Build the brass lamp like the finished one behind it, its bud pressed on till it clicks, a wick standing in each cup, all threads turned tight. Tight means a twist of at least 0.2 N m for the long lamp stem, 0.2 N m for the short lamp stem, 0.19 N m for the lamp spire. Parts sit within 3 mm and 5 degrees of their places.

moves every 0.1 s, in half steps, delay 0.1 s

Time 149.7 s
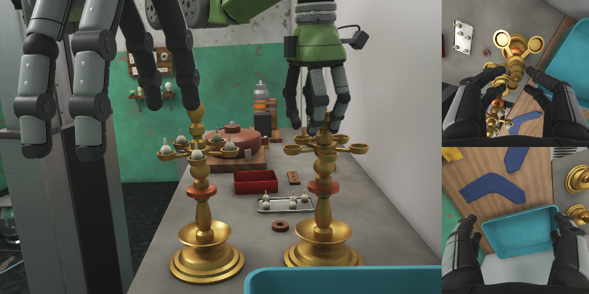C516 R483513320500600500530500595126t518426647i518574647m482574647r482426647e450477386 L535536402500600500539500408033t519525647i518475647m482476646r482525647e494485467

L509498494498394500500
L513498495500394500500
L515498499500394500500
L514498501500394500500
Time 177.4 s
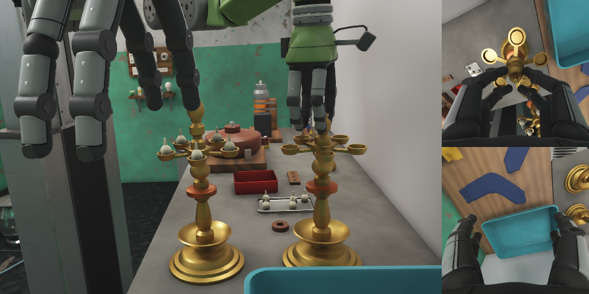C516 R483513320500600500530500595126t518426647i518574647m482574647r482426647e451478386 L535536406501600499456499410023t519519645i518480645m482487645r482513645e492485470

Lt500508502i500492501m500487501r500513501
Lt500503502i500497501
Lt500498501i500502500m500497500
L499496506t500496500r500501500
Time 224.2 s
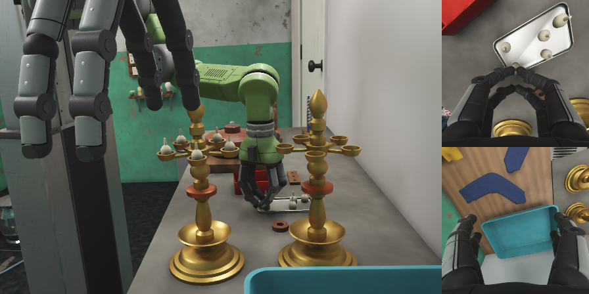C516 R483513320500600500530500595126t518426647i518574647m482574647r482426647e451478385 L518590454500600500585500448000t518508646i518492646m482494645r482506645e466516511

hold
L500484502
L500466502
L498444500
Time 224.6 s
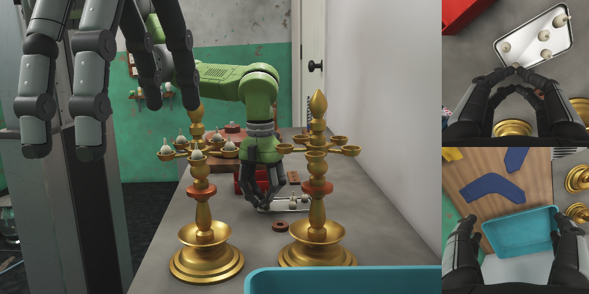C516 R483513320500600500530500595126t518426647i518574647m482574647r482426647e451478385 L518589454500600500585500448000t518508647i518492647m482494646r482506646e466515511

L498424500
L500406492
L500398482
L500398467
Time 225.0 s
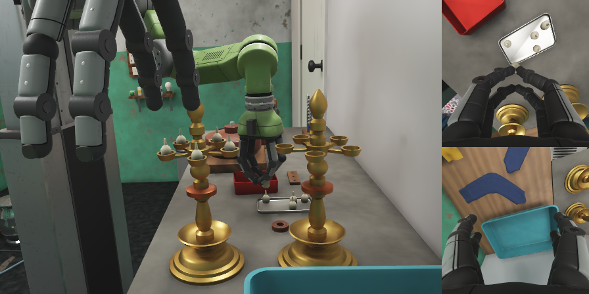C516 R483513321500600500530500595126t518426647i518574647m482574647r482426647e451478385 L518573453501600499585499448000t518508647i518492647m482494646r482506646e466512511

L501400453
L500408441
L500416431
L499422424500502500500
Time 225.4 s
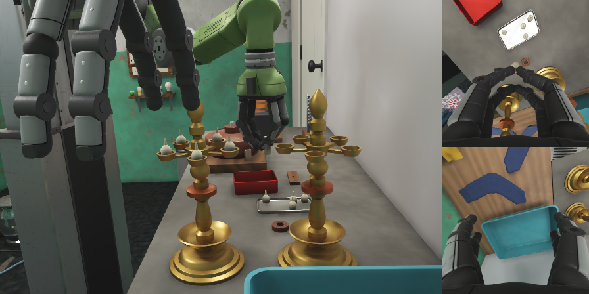C516 R483513320500600500530500595126t518426647i518574647m482574647r482426647e451478385 L518552443501600500585499448000t518508647i518492647m482494646r482506646e472505503

L498426420
L496430420
L496432418
L497436414
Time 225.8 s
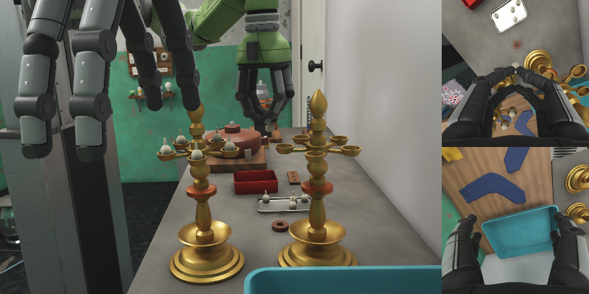C516 R483513320500600500530500595126t518426647i518574647m482574647r482426647e451478385 L518535425500600500585500447000t518508647i518492647m482494646r482506646e479495488

L499440412
L505448415498502500500
L514460421
L524476431
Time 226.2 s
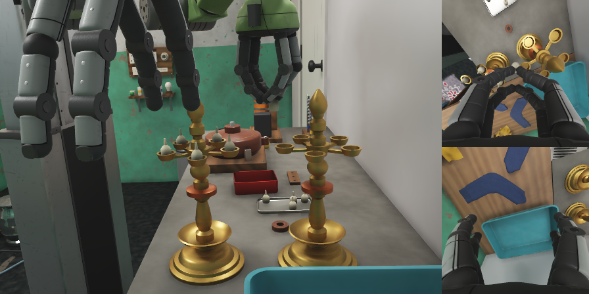C516 R483513320500600500530500595126t518426647i518574647m482574647r482426647e451478385 L518523406500600500585500447000t518508647i518492647m482494646r482506646e485484471

L532494443
L540516455
L544532466
L535542477
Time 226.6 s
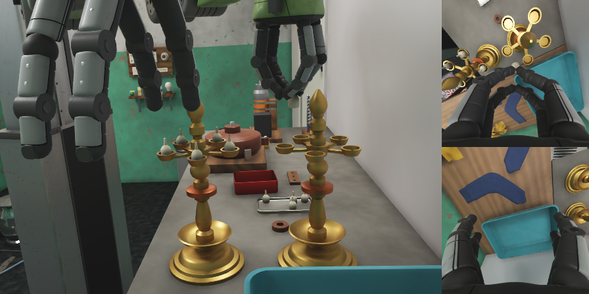C516 R483513320500600500530500595126t518426647i518574647m482574647r482426647e451478386 L525521392500600501584500446000t518508647i518492647m482494646r482506646e491479458

L523546486
L511542496
L502534502498500500500
L499520504
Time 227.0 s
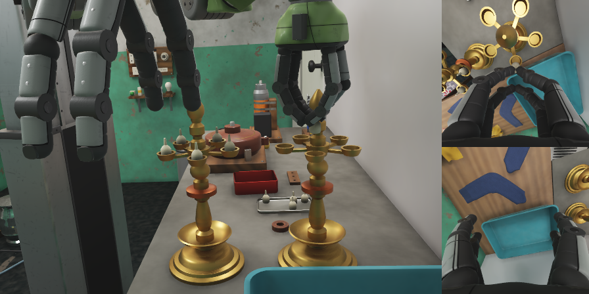C516 R483513320500600500530500595126t518426647i518574647m482574647r482426647e451478386 L530530387500600500584500447000t518508647i518492647m482494646r482506646e495481455

L499510504
hold
hold
hold
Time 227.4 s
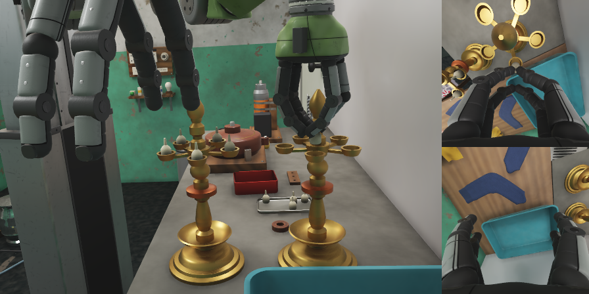C516 R483513320500600500530500595126t518426647i518574647m482574647r482426647e451478386 L530533387500600500584500446000t518508647i518492647m482494646r482506646e495483455

hold
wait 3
L498514502
L498528502
L498526502
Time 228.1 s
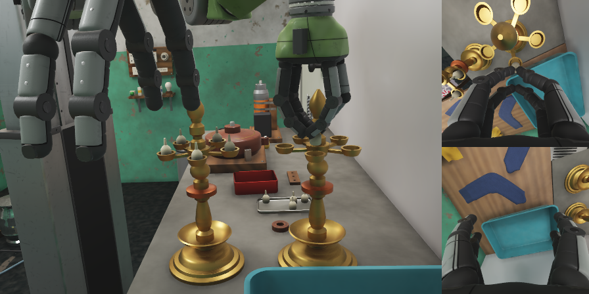C516 R483513320500600500530500595126t518426647i518574647m482574647r482426647e451478386 L530535387500600500585500447000t518508647i518492647m482494646r482506646e495483455

L498516502
L497508504
hold
hold
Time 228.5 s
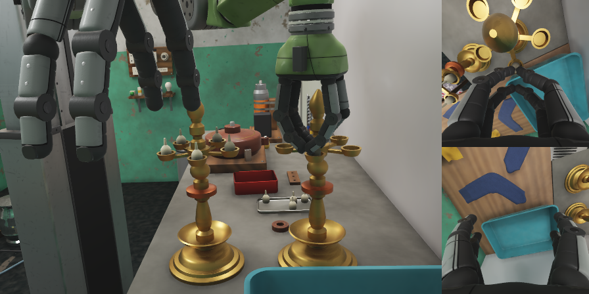C516 R483513320500600500530500595126t518426647i518574647m482574647r482426647e451478386 L530539387500600500585500447000t518508647i518492647m482494646r482506646e494485456

L499500504t500497499i500504499m500503499r500497499
Lt500499500i500501500m500501500r500499500
Lt500501500i500499500m500499500r500501500
Lt500502500i500498500m500498500r500502500
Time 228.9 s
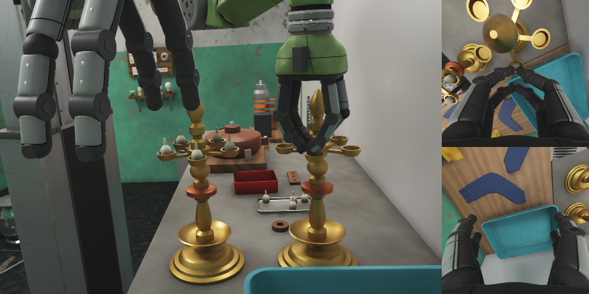C516 R483513320500600500530500595126t518426647i518574647m482574647r482426647e451478386 L530539387500600500584500446001t518508647i518492647m482494646r482507646e494485456

Lt500503500i500498500m500498500r500502500
Lt500503500i500497500m500497500r500503500
Lt500505500i500495500m500494500r500505500
Li500496499r500505500
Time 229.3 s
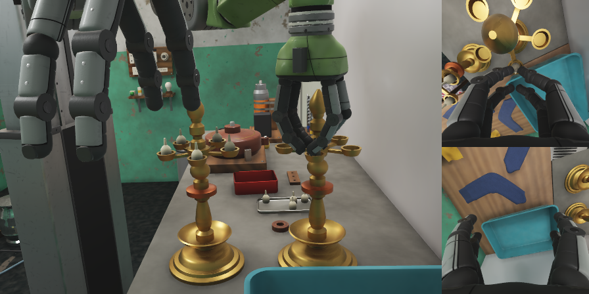C516 R483513320500600500530500595126t518426647i518574647m482574647r482426647e451478386 L530539387500600500584500447007t518512647i518489647m482491646r482509647e494485456

Lr500504500
Lt500500499
L497482504m500499500
L497456504
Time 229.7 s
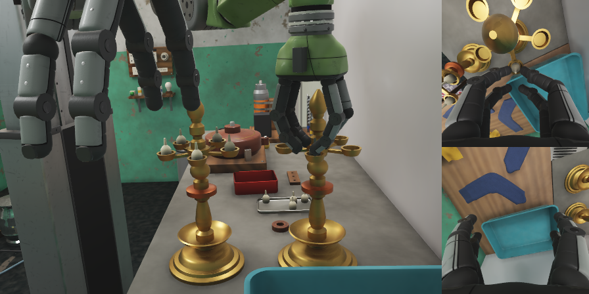C516 R483513320500600500530500595126t518426647i518574647m482574647r482426647e451478386 L530539387500600500585500447013t518515647i518486647m482486646r482514647e494485456

L496430509500502500500
L490410518
L481410535500504500500
L468424557
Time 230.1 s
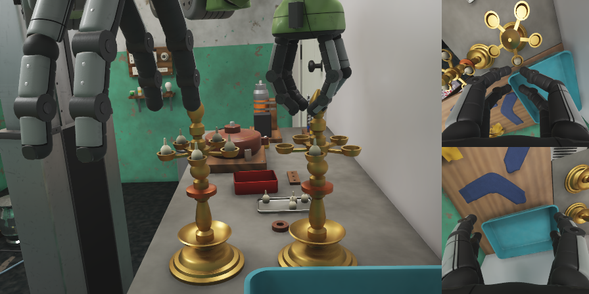C516 R483513320500600500530500595126t518426647i518574647m482574647r482426647e451478386 L529523389500600499584499446012t518514646i518486647m482486646r482514647e494480456

L458450577502504500500
L451480592502506500500
L450506598502506502500
L455522601504506503500
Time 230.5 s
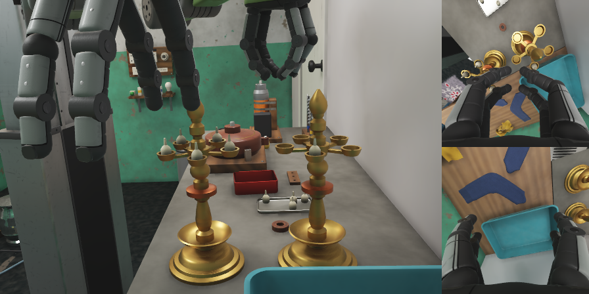C516 R483513320500600500530500595126t518426647i518574647m482574647r482426647e451478386 L520515406501600498582498442013t518514646i518486647m482486646r482514647e487479469

Re500504498 L466538599504506501500e458520587
L477552595504508501500e463538584
L486564591502508500500
L495576587502506502500
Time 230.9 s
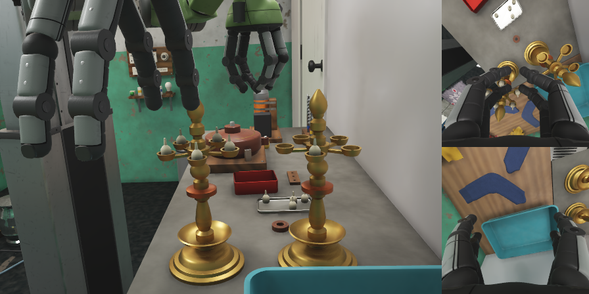C516 R483513321500600500531500595126t518426647i518574647m482574647r482426647e451478385 L514524427501600499579499438013t518514646i518486647m482486646r482514647e478486488

L500582580502506502500
L501586574502506500500
L504588570502506498500
L507590567502506500500
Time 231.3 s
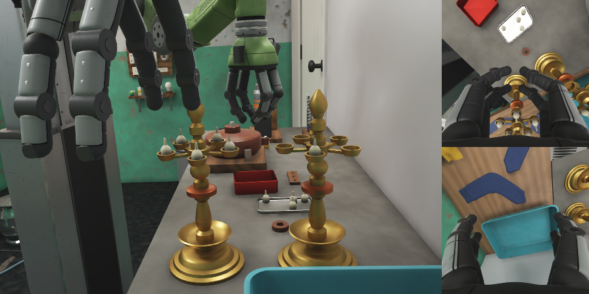C516 R483513320500600500530500595126t518426647i518574647m482574647r482426647e451478385 L514542443500600499576499435013t518514646i518486647m482486646r482514647e471498503

L508592563500506500500
L509592559500506498500
L509592555500506498500
L508590551500506500500
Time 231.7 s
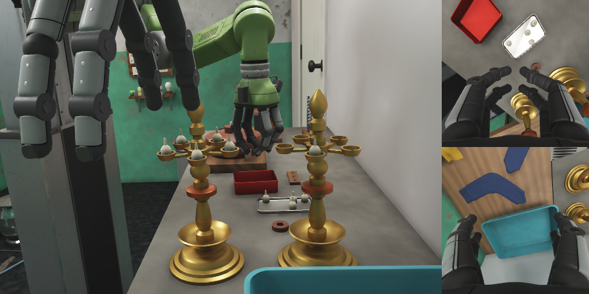C516 R483513320500600500530500595126t518426647i518574647m482574647r482426647e451478385 L516562456500600500572500431013t518514646i518486647m482486646r482514647e465507512

L506584542
L504572529500502498500
L502558521500502498500
L500542512
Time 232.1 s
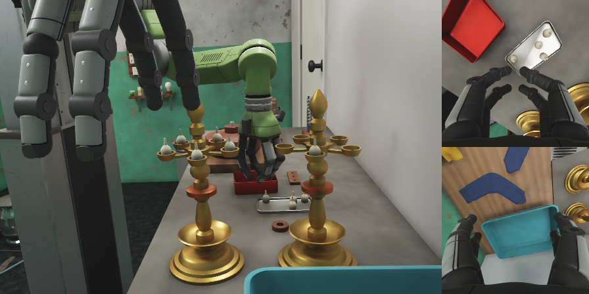C516 R483513321500600500530500595126t518426647i518574647m482574647r482426647e451478385 L518580464500600500571500429013t518514646i518486647m482486646r482514647e461513515

L501528506
L499516504
L500506502
hold
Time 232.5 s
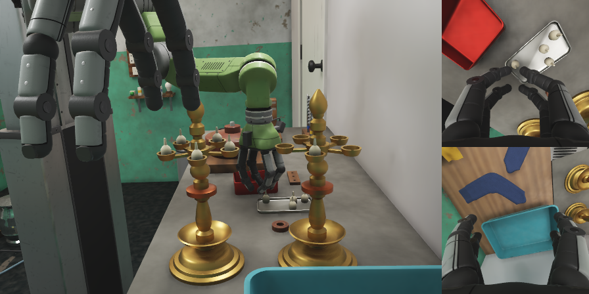C516 R483513320500600500530500595126t518426647i518574647m482574647r482426647e451478385 L518585465500600500570500429013t518514646i518486647m482486646r482514647e461514516

hold
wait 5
L498508502
L496518501
L496520501
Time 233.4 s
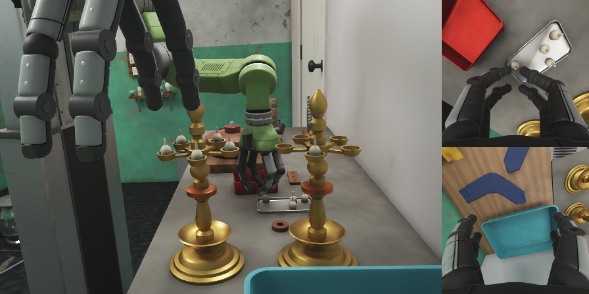C516 R483513320500600500530500595126t518426647i518574647m482574647r482426647e451478385 L518587465500600500570500429013t518514646i518486647m482486646r482514647e461515516

L498518502
hold
L500502502
hold
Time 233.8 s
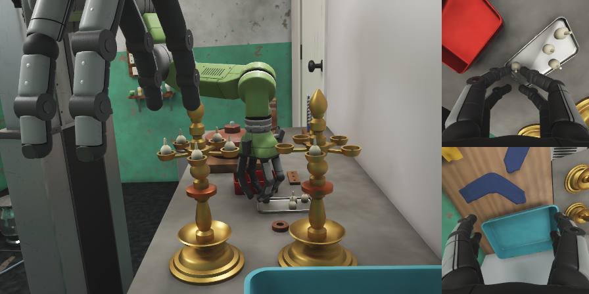C516 R483513320500600500530500595126t518426647i518574647m482574647r482426647e451478385 L518590465500600500570500429013t518514646i518486647m482486646r482514647e461515516

Lt500496500i500505500m500505500r500495500
hold
Li500505500r500495500
Lt500496500i500505500m500505500r500495500
Lt500496500i500505500m500505500r500495500
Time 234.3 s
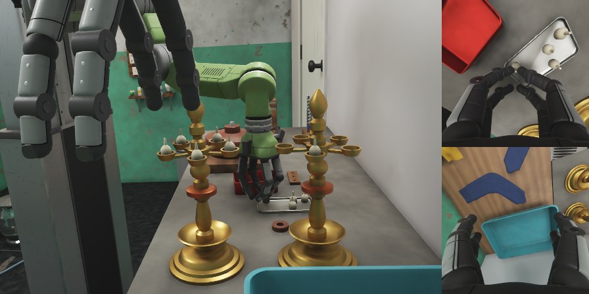C516 R483513320500600500530500595126t518426647i518574647m482574647r482426647e451478385 L518590465500600500570500429004t518510646i518490647m482490646r482509647e461515516

Lt500496500i500505500m500505500r500495500
Lt500499499i500504498m500503498r500497498
Lt500497498i500507496m500506497r500494497
hold
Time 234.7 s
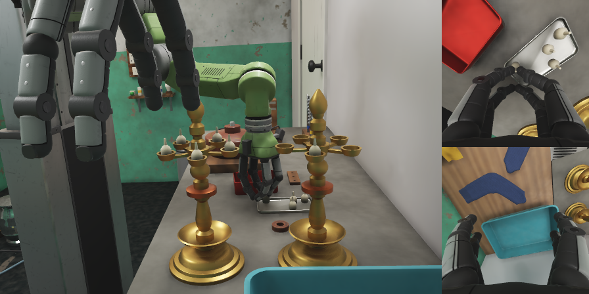C516 R483513320500600500530500595126t518426647i518574647m482574647r482426647e451478385 L518590465500600500570500429001t518509647i518492647m482493647r482507647e461515516

Lt500494498i500508497m500507497r500493497
hold
hold
hold
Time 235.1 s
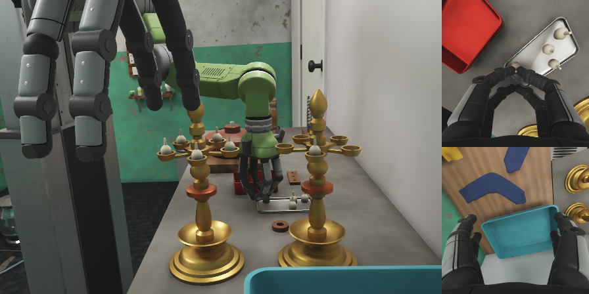C516 R483513320500600500530500595126t518426647i518574647m482574647r482426647e451478385 L518590465500600500570500429000t518508646i518493647m482494646r482506646e461515516

L500486502
L500470502
L499450496500502500500
L496434487500504500500
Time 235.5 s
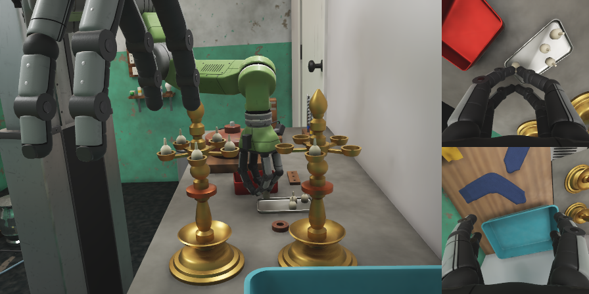C516 R483513320500600500530500595126t518426647i518574647m482574647r482426647e451478385 L518585465500600500570500429000t518508646i518493647m482494646r482506646e461515516

L497418473500506500500
L495412462500506500500
L495408452500506500500
L494410448500508502500
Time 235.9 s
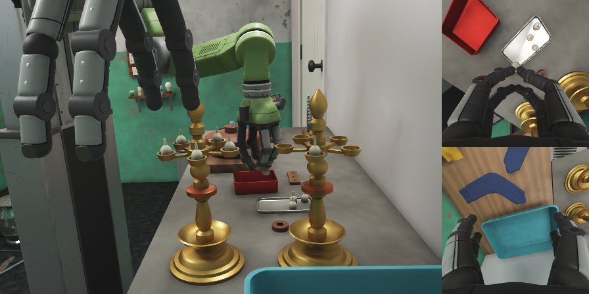C516 R483513321500600500530500595126t518426647i518574647m482574647r482426647e451478385 L517567458501600500567499426000t518508646i518493647m482494646r482506646e463511514

L495412444500508502500
L493416444500508500500
L491418441500510500500
L490420437500510502500
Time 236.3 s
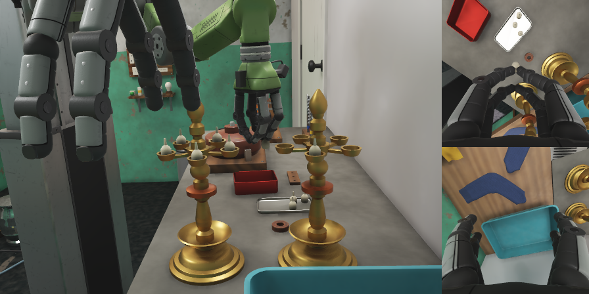C516 R483513320500600500530500595126t518426647i518574647m482574647r482426647e451478385 L516549445501600500562499422000t518508646i518493647m482494646r482506646e469505506

L489424433500508502500
L492428429500508500500
L495436422500508500500
L501446416500508500500
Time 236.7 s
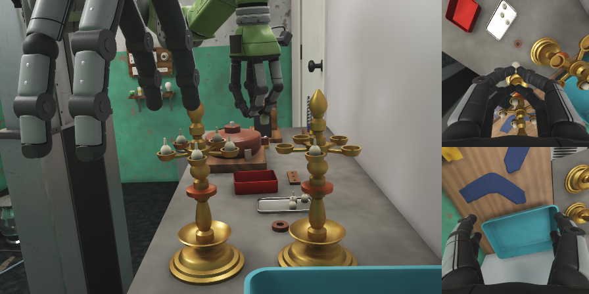C516 R483513320500600500530500595126t518426647i518574647m482574647r482426647e451478385 L514532429500600500557500418000t518508646i518493647m482494646r482506646e476495494

L508462420498506500500e529456428
L513476423498506500500e528464434
L516490432e524478440
L514506442498504500500
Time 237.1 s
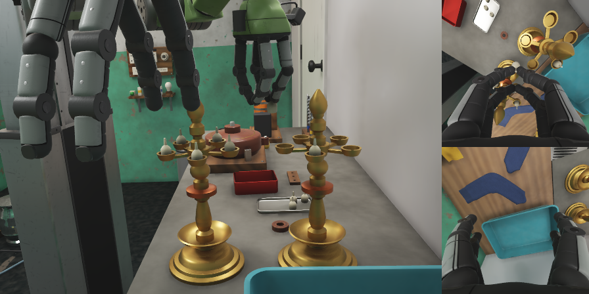C516 R483513320500600500530500595126t518426647i518574647m482574647r482426647e451478385 L516525411500600501553501415000t518508646i518493647m482494646r482506646e482485478

L510520459
L507530473496502499500
L505532487
L500526498
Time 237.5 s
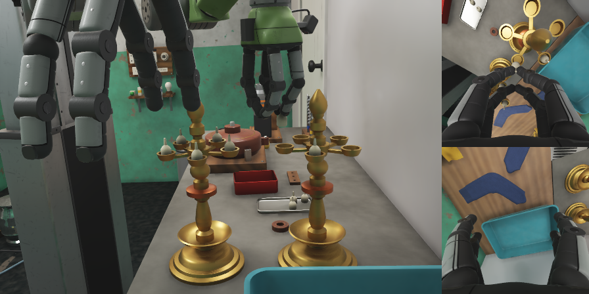C516 R483513320500600500530500595126t518426647i518574647m482574647r482426647e451478385 L519530402500600500551500414000t518508646i518493647m482494646r482506646e485485470

L499518504
L499510504
L500504502500500500500
L500500502
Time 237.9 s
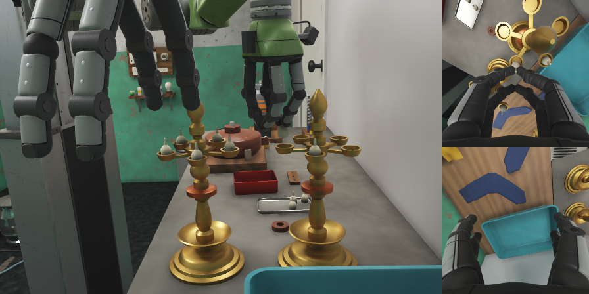C516 R483513321500600500530500595126t518426647i518574647m482574647r482426647e451478385 L519533402500600500551500414000t518508646i518493647m482494646r482506646e485488470

hold
hold
hold
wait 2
L500512502
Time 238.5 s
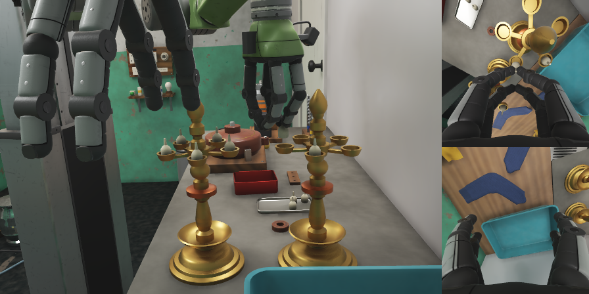C516 R483513320500600500530500595126t518426647i518574647m482574647r482426647e451478385 L519533401500600500551500414000t518508646i518493647m482494646r482506646e485488470

L502526502
L499526504
L499518504
hold
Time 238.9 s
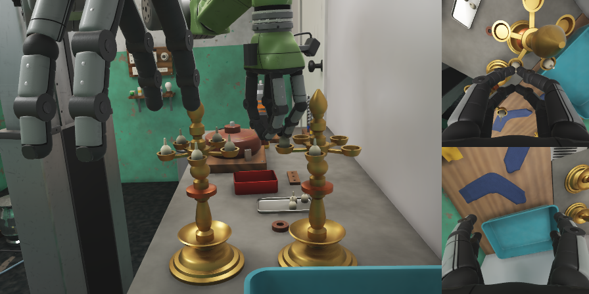C516 R483513320500600500530500595126t518426647i518574647m482574647r482426647e451478385 L519538401500600500551500414000t518508646i518493647m482494646r482506646e485490470

hold
hold
Lt500496498i500505498m500505498r500495498
Lt500499499i500502499m500502499r500498499
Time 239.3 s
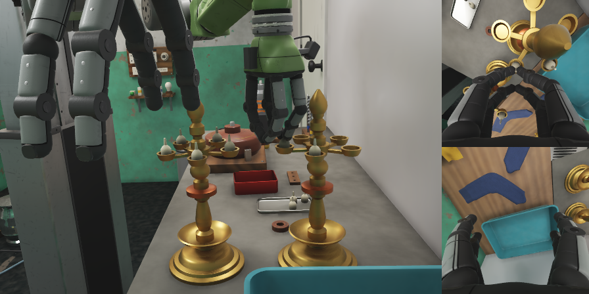C516 R483513320500600500530500595126t518426647i518574647m482574647r482426647e451478385 L519539402500600500551500414000t518508646i518493647m482494646r482506646e485490470

Lt500501500i500499500m500499500r500501500
Lt500501500i500499500
Lt500502500i500498500m500498500r500502500
Lt500503500i500498500m500497500r500503500
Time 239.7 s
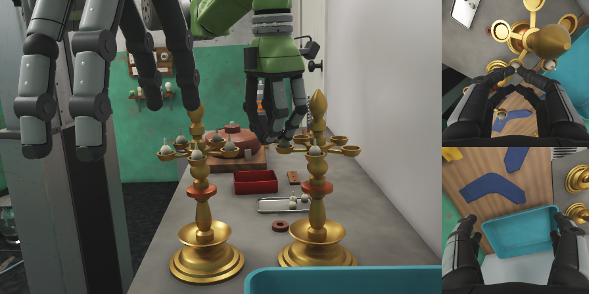C516 R483513320500600500530500595126t518426647i518574647m482574647r482426647e451478385 L519539401500600500551500414003t518510647i518491647m482492646r482508646e485490470

Lt500505500i500494500m500494500r500506500
Lt500503500r500506500
Lt500502500m500496500
hold
L498496502
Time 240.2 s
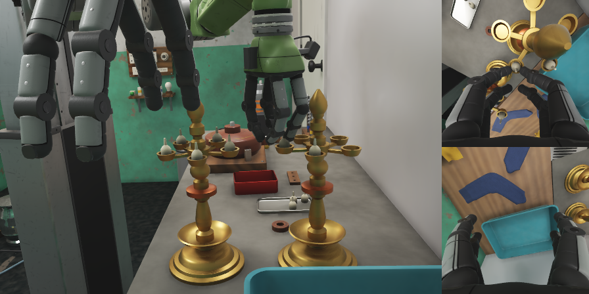C516 R483513320500600500530500595126t518426647i518574647m482574647r482426647e451478385 L519539401500600500551500414013t518514647i518485647m482487646r482514646e485490470

L497474504m500499500
L496450507500498500500i500500499
L493448525500492500500
L489462547500488500500
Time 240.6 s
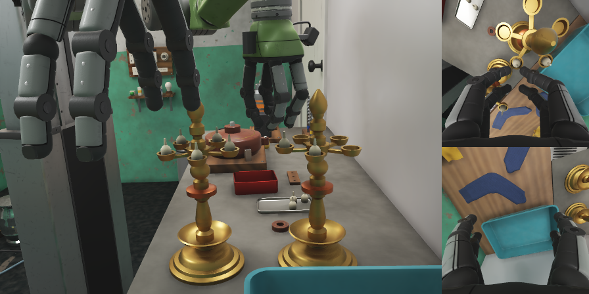C516 R483513320500600500530500595126t518426647i518574647m482574647r482426647e451478385 L519532402500600500553500415013t518514647i518485647m482486646r482514646e485488470

L485486573500484500500
L483512595502478500500
L492534602502472500500
L504550601502470500500
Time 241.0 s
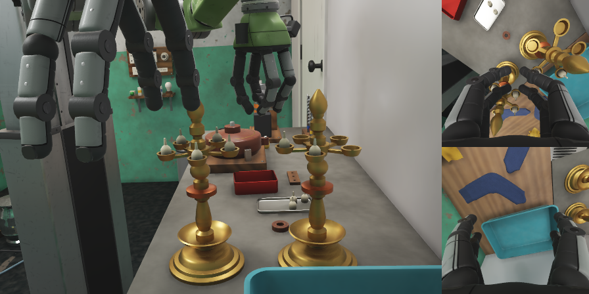C516 R483513320500600500530500595126t518426647i518574647m482574647r482426647e451478385 L516531418500600499564499423013t518514647i518485646m482486646r482514646e481490482

L516562593502470500500
L526568583502468500500
L532576574502468500500
L534582566502468500500
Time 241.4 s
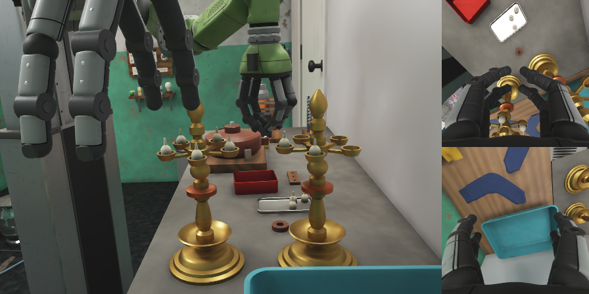C516 R483513321500600500530500595126t518426647i518574647m482574647r482426647e451478385 L521544437500600499580499440013t518514647i518485646m482486646r482514646e476500497

L538586557500470500500
L540590547500470500500
L535592538500472498500
L531588529500476498500
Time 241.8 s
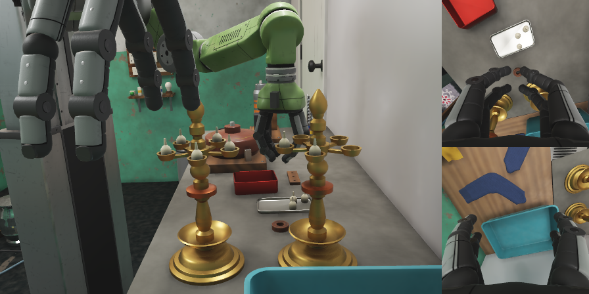C516 R483513320500600500530500595126t518426647i518574647m482574647r482426647e451478385 L529564449499600500592501460013t518514647i518485646m482486646r482514646e475509502

L523578519500482498500
L514566511498486498500
L507552507498490498500
L503536505500494498500
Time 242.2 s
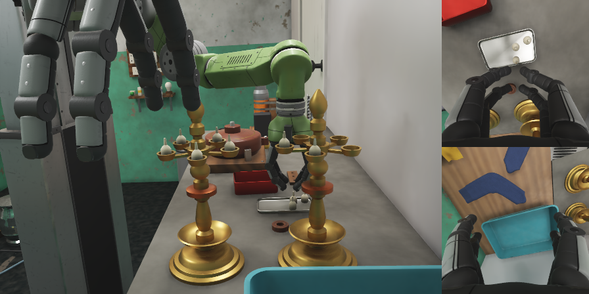C516 R483513320500600500530500595126t518426647i518574647m482574647r482426647e451478385 L534581452500600500596500473013t518514647i518485646m482486646r482514646e476514503

L499520504
L497510504
L500504502498500500500
hold
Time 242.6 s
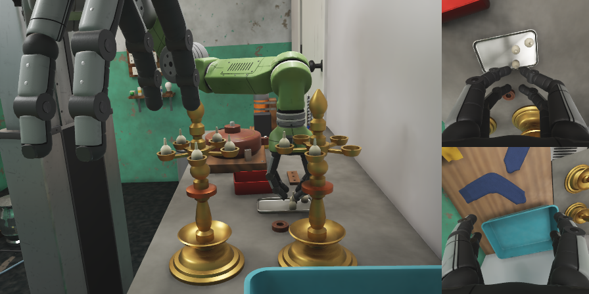C516 R483513320500600500530500595126t518426647i518574647m482574647r482426647e451478385 L534585452500600500597500475013t518514647i518485646m482486646r482514646e476515503

hold
hold
L498498502
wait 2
L498510502
L498520502
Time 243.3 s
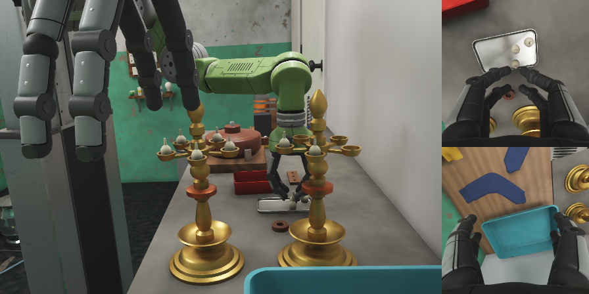C516 R483513320500600500530500595126t518426647i518574647m482574647r482426647e451478385 L534585452500600500597500475013t518514647i518485646m482486646r482514646e476516503

L500520502
L500518502
L498512502
hold
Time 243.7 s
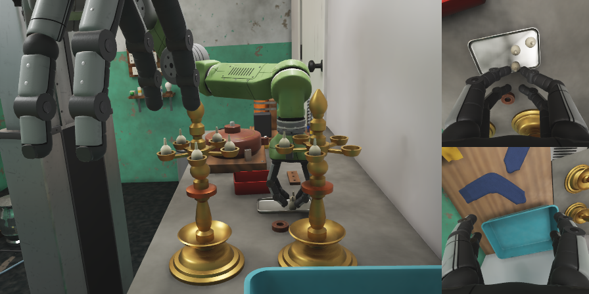C516 R483513320500600500530500595126t518426647i518574647m482574647r482426647e451478385 L534589452500600500597500475013t518514647i518485646m482486646r482514646e476516503

hold
Lt500497500i500502500m500502500r500498500
Lt500495500i500504500m500504500r500495500
Lt500495500m500504500
Lt500495500i500504500m500505500r500495500
